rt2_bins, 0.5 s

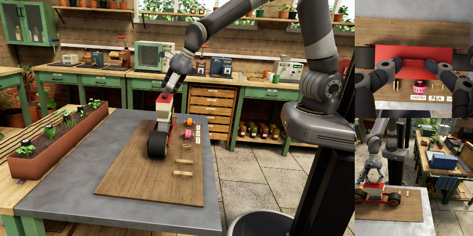R 666 96 247, 41 10 -91, 21 -98 -1, 34, tips 0 -31 175, 30 95 176, 0 27 177, -30 94 177. Camera 349 984 500, 26 -89 -37, -95 -30 6

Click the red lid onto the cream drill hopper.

0 129 128 120 128 128 128 223 128 134 126 128 128 128 128 119 124 128 128 128
